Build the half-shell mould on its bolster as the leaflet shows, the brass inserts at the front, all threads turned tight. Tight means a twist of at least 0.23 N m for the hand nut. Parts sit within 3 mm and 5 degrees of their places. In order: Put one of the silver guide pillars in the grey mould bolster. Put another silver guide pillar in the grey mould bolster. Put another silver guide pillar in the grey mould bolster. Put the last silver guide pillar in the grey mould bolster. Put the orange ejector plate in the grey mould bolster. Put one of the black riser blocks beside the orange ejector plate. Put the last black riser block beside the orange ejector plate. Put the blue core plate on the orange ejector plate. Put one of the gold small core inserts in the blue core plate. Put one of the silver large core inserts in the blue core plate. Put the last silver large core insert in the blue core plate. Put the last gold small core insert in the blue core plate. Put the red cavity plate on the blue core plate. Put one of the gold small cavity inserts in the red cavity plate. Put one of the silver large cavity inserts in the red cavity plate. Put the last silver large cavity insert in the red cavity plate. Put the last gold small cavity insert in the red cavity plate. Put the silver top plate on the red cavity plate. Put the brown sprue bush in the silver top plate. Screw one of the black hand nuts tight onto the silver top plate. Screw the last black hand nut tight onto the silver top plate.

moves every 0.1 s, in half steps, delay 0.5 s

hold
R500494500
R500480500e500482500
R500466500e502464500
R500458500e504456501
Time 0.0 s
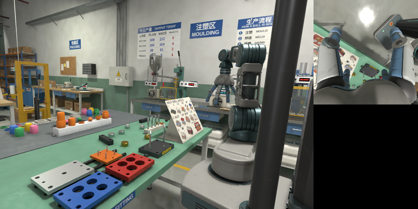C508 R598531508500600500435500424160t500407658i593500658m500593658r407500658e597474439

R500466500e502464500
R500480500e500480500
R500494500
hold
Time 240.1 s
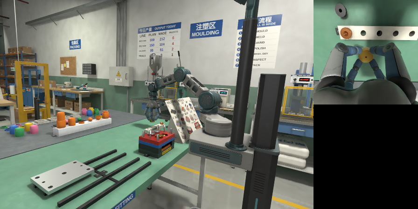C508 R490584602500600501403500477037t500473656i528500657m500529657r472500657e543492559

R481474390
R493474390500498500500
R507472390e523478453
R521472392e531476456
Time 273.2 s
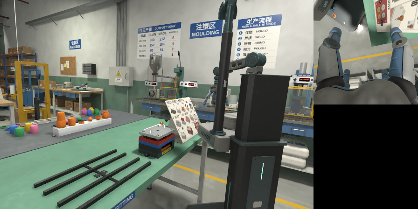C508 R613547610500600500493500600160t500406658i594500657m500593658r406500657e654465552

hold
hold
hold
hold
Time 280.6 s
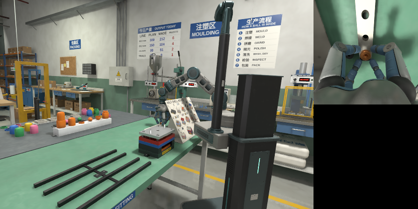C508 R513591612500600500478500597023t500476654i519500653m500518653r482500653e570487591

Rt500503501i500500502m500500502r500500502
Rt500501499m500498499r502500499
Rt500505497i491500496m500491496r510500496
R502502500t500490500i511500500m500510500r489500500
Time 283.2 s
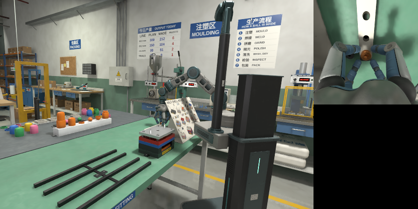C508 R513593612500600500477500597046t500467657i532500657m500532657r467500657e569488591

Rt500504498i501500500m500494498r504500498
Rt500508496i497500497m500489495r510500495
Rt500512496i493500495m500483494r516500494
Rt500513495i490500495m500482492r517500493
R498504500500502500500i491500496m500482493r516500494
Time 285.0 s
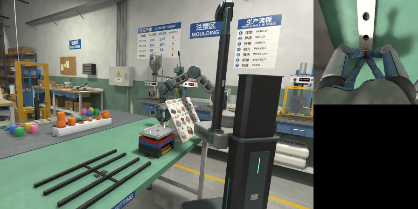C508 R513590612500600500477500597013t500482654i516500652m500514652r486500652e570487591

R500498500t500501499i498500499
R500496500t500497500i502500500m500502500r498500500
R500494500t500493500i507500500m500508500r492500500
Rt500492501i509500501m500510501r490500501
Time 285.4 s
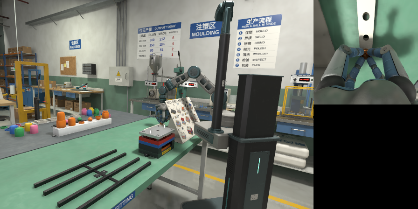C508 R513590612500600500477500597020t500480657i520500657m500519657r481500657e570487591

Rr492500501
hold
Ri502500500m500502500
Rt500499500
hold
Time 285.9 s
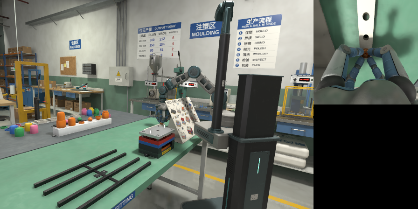C508 R513589612500600500477500597027t500476657i523500657m500522657r478500657e571486591

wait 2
R500508500
R500516500
R500520500
R500518500
hold
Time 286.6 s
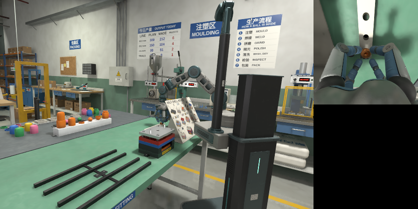C508 R513589612500600500477500597038t500471658i528500657m500528657r472500658e571486591

R500504500
hold
Rr499500500
hold
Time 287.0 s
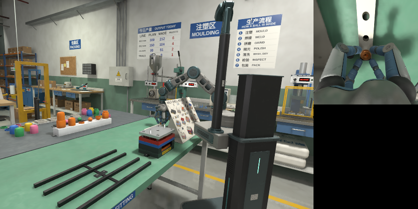C508 R513593612500600500477500597038t500471658i529500657m500528657r472500658e569488591

Rt500510500i490500500m500490500r505500500
hold
Rt500505500i495500500m500495500
Rt500502499r501500499
Rt500506497i492500496m500491496r508500497
Rt500511495i485500492m500484492r515500493
Rt500514494i481500490m500480490r519500491
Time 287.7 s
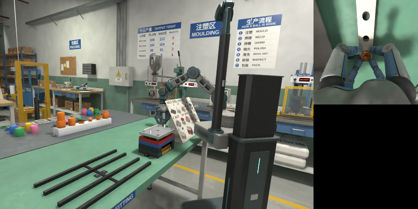C508 R513593612500600500477500597028t500477658i523500658m500524658r475500658e569488591

Rt500513494
Rr517500492
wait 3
R502496500
R502490500
R500484500
R500482500
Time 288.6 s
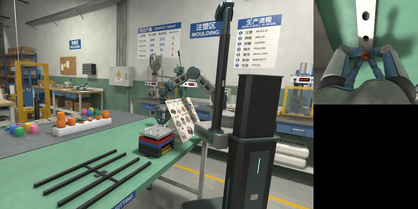C508 R513593612500600500477500597026t500478657i522500657m500523657r476500657e569488591

R500488500
hold
hold
hold
hold
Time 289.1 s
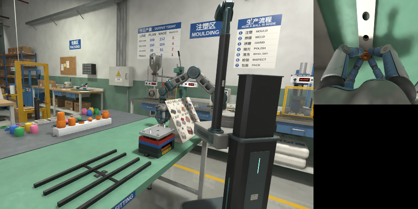C508 R513591612500600500477500597026t500478657i522500657m500523657r476500657e570487591

R500486500
R500474500
R500460500
R501454496
R493456479500496500500
R489464456500490500500
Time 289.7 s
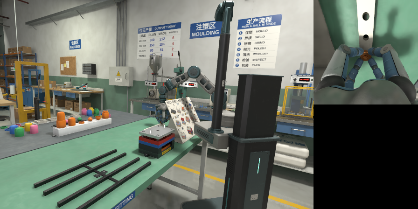C508 R513590612500600500477500597026t500478657i522500657m500523657r476500657e570486591

R479472428500482498500
R474478409500478498500
R470482396500476500500
R470482394500474500500
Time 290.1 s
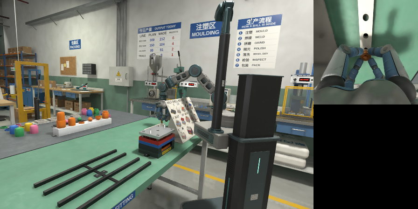C508 R513582612500600500477500597026t500478657i522500657m500523657r476500657e573483589

R471482396500474500500
R470482396498474500500
R470480396498476500500
R470480396500476500500
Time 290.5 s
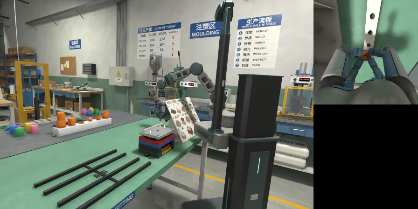C508 R507576593500600500463500593026t500478657i522500657m500523657r476500657e571480581

R470482394500476500500e476506456
R470482394500474500500e471510455
R471482396500474500500e471510455
R471482396500474500500
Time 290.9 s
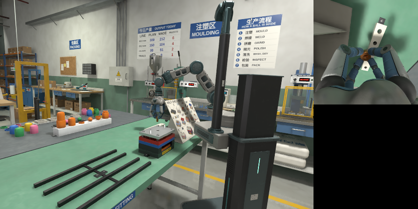C508 R501572572500600500446500584026t500478657i521500657m500523657r476500657e567479572

R471482396498476500500
R474482395498476500500
R486482395500474500500
R498480392500472502500
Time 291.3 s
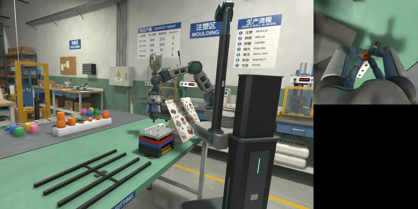C508 R495569553500600501434500575026t500478657i521500657m500523657r476500657e561480563

R516478395500474502500
R532478398500474500500
R546480402500474500500
R553482407498474500500i483500492
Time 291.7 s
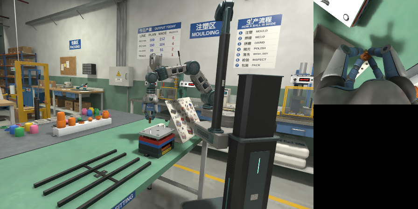C508 R489565528501600500420500560026t500478657i521500657m500523657r476500657e555482552

R553484419498478500500
R545486432500480500500
R532496452500486500500
R518504472
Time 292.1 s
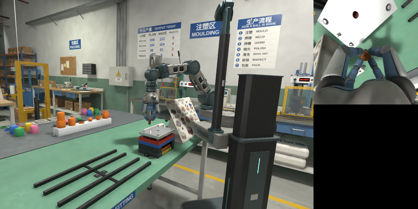C508 R493561509500600500411500545026t500478657i521500657m500523657r476500657e555481542

hold
hold
hold
hold
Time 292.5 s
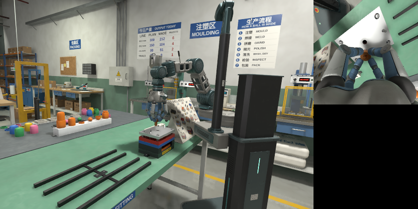C508 R504558492500600500405500530026t500478657i522500657m500523657r476500657e559479537

hold
R500506500
R500516500
R500522500
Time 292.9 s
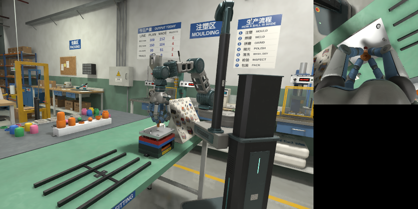C508 R505559491500600500404500530026t500478657i522500657m500523657r476500657e559479536

R502524500
R502520500
R500514500
R500506500
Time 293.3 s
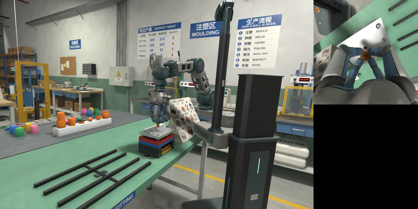C508 R504561491500600500405500530026t500478657i522500657m500523657r476500657e559479536

R500502500
hold
hold
R500508500e498510500
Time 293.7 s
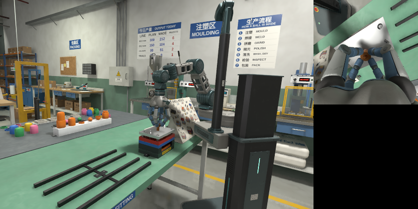C508 R505565491500600500405500530026t500478657i522500657m500523657r476500657e558480536

R500518500
R500524500
R500520500
R500512500
hold
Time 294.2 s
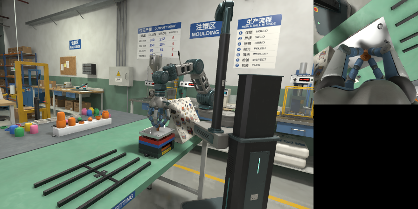C508 R505566491500600500404500530026t500478657i522500657m500523657r476500657e558481536

hold
hold
R500500500t500506497i491500496m500490495r509500496
Rt500501500i499500500m500499500r499500500
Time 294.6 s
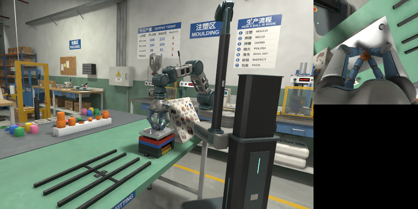C508 R505570491500600500405500530026t500478657i522500657m500523657r476500657e557483535

Rt500498500i502500500m500502500r498500500
Rt500496500i504500500m500504500r496500500
Rt500491500i508500500m500508500r492500500
Rt500492500i508500500m500507500
Rt500495500m500504500r497500500
hold
R502492500i501500500
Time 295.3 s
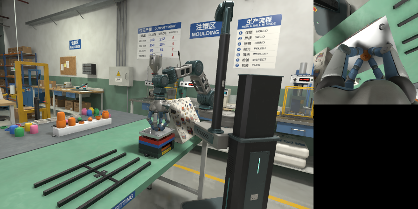C508 R504570491500600500405500530030t500476658i524500658m500525658r474500657e557483535

R502480500
R495472507500496500500
R483474520500490500500
R468486540500480500500
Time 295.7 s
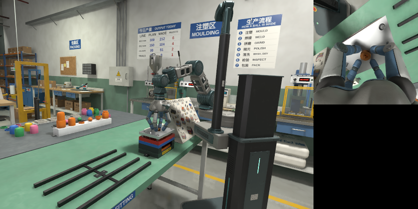C508 R504570491500600500405500530044t500468658i531500658m500532658r468500657e557483535

R453502557500470502500
R442512572500464502500
R439516578502462502500
R437516579501460504500
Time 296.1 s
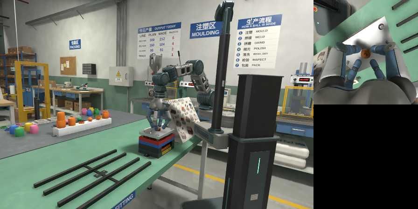C508 R503565492500600500404500527044t500468658i532500658m500532658r469500657e558481536

R437516577501460504500
R441516578499460504500
R448516577502460502500
R458516578502460502500
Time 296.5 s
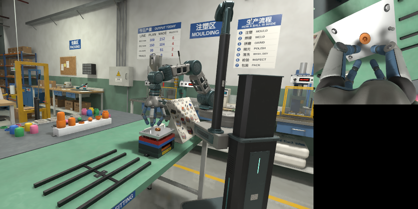C508 R494567504499600499400499506044t500468658i532500658m500532658r469500657e553483542

R470514578501460504500
R484516578501460504500
R496514578501460504500e510510542
R510516578502460502500
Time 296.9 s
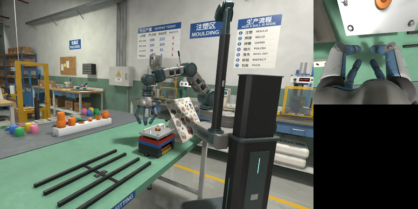C508 R480570522497600499403497474044t500468658i532500658m500532658r469500657e547487548

R522516578502460502500
R535514576503460505500
R547514576503460505500
R559514578502460502500
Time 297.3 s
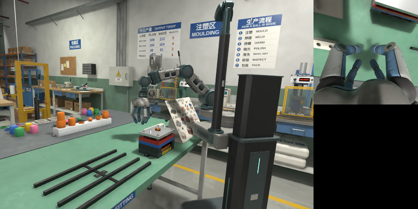C508 R476574539495600499415495447044t500468658i532500658m500532658r469500657e546489556

R563516579502460502500
R563514577504460503500
R565514577504460503500
R565514577504460503500
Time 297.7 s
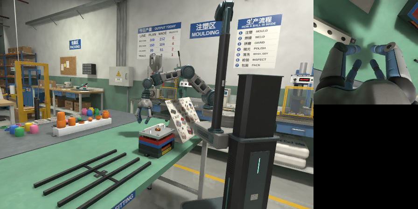C508 R482577555493600499434494425044t500468658i532500658m500532658r469500657e554487564

R565516579504460503500
R565516577504460501500
R565514577504462501500
R565516577504462503500
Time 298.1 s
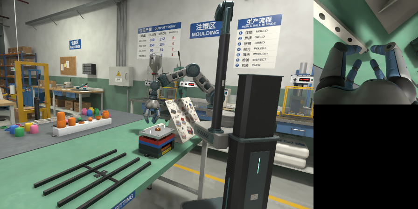C508 R494580569492600498455495411044t500468658i532500658m500532658r469500657e566483573

R565516577504460503500
R563514575504462503500
R558514572504464503500
R548510558504470503500
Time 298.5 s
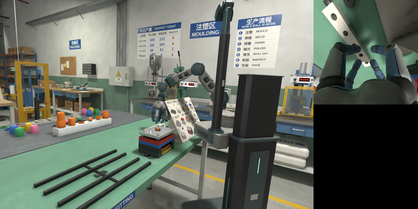C508 R509583587490600498486497401044t500468658i532500658m500532658r469500657e576481580

R533508537502480500500
R517504519502490500500
R507502509
hold
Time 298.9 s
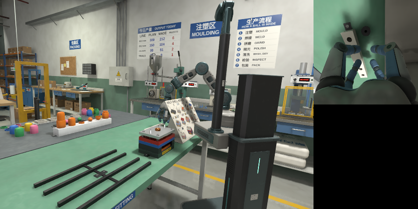C508 R522587602488599497513499401044t500468658i532500658m500532658r469500657e585480587

R500500500500500500500
hold
hold
hold
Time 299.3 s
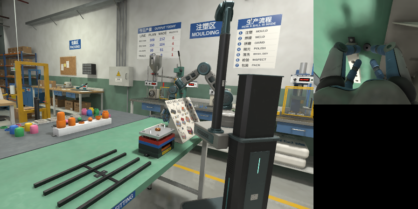C508 R527588608488599498522500403044t500468658i532500658m500532658r469500657e588480589

R500508500t500499500i501500500m500501500r499500500
R500522500
R500540500e487522506
R500550500
R500544500
R500530500
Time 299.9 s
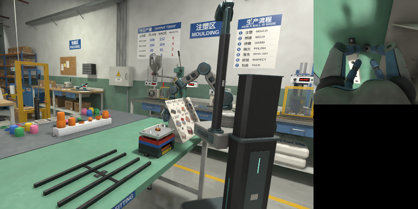C508 R527588608488599498523500403045t500468658i532500658m500532658r468500657e588480589

R500514498
hold
R500500500
hold
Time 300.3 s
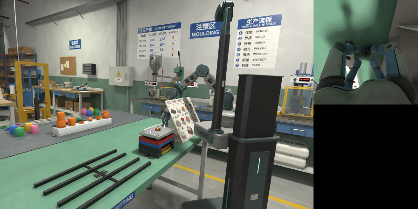C508 R526598608488599497523500403046t500467658i533500658m500532658r468500657e585484590

hold
Rt500512500i488500500m500487500r512500500
hold
Rt500513500i488500500m500487500r512500500
Rt500504498i495500498m500494497r505500498
Rt500510494i485500492m500484491r515500492
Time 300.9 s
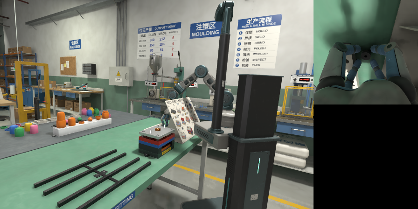C508 R527599608488599498522500403045t500468658i532500657m500532658r468500657e584485591

Rt500517490i474500485m500473483r526500485
R500492500t500519489i471500482m500470481r528500482
R498480498500498500500i471500482m500470481r528500482
R490466484500492500500m500470481
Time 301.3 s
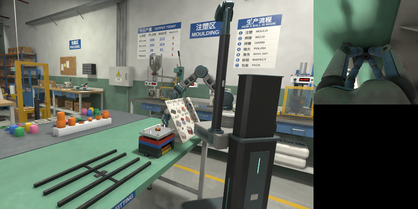C508 R527599608488599498522500403025t500478658i522500658m500522658r478500658e584485591

R475456464500484498500r528500483
R461454439502474498500
R447462421502466498500
R441470412501462496500
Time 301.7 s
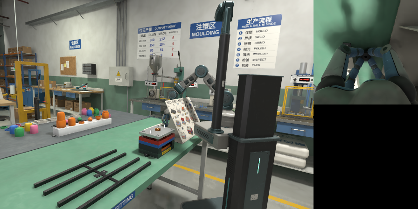C508 R527597608488599497523500403022t500480656i521500657m500521657r480500656e584484590

R439474410501462496500
R439474410500462498500
R441474410500460498500
R441474410500460498500
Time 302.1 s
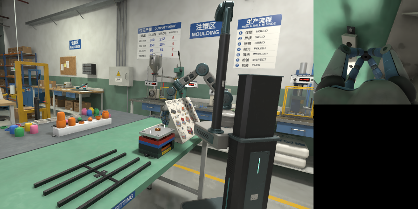C508 R518588594490599496542501409022t500480656i521500657m500521657r480500656e583481585

R439474410500460500500
R441474410500462500500
R441474412500462500500
R447474411500460500500
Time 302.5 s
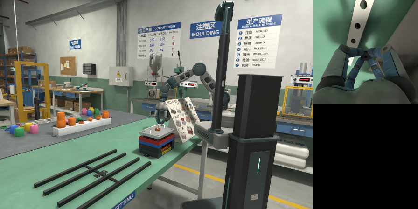C508 R505582575493600495566500425022t500480656i521500657m500521657r480500656e573481578

R457472412500460500500
R473472415500460500500
R487474417498462500500e479512468
R503474417498462500500e489504468
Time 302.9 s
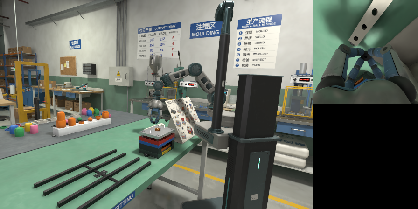C508 R494578559495600493582500443022t500480656i521500657m500521657r480500656e563484570

R520474422498462500500e504496472
R538472423498460500500e516486474
R554472427498460500500
R568472428496460499500
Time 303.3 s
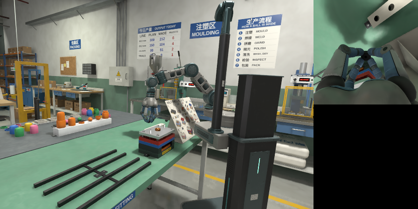C508 R487572541498600492595500469022t500480656i521500657m500521657r480500656e556485562

R576474429496462499500
R577474433496464499500
R570476438496466499500
R554486454498474500500
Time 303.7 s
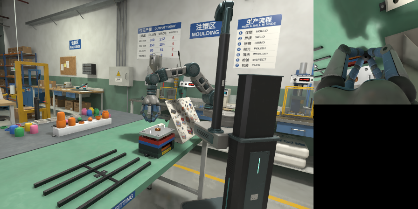C508 R494567525500600491600499497022t500480656i521500657m500521657r480500656e559483556

R533498471498484500500t500517491i471501481m500469481
R516504486498492500500
hold
R500502500500500498500
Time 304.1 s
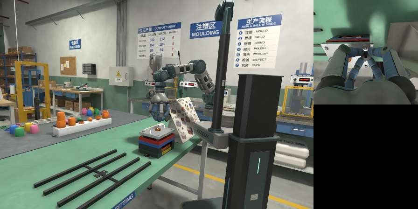C508 R510561511503599489597500523022t500480656i521500657m500521657r480500656e567478553

hold
hold
hold
R502510502
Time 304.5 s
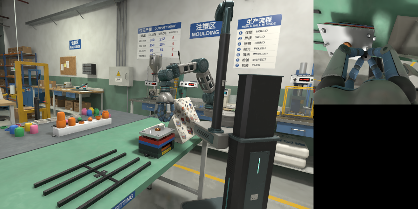C508 R514561506503599488595500531022t500480656i521500656m500521657r480500656e570477552

R502520502
R502524502
R500518500
R500510500
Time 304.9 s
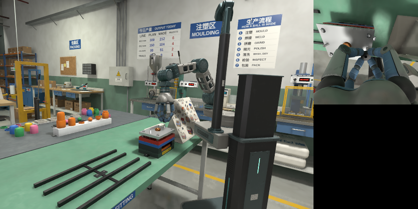C508 R514562507504599489595500531022t500480656i521500656m500521657r480500656e569477552

hold
hold
R500506500
R500510500
